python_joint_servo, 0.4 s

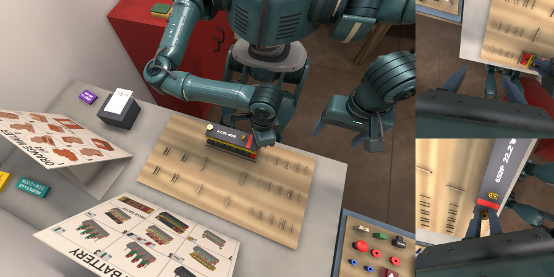R joints 75 2 -80 92 -105 99 146, 381 75 113, 0 0 -100, -85 -53 0, 18. L joints 132 62 -124 126 -72 83 56, 353 256 213, 0 0 -100, -1 -100 0, 80. Torso joints 397. Base. Camera 663 97 701, -37 -26 -89, -38 92 -11
right.servo_j([1.314, 0.037, -1.404, 1.613, -1.825, 1.732, 2.551])
right.gripper.move(0.018)
left.servo_j([2.311, 1.089, -2.166, 2.202, -1.265, 1.452, 0.984])
left.gripper.move(0.080)
torso.move(0.397)
base.move(0.000, 0.000, 0.000)

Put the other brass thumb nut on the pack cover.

right.servo_j([1.294, 0.029, -1.388, 1.605, -1.844, 1.756, 2.860])
right.gripper.move(0.028)
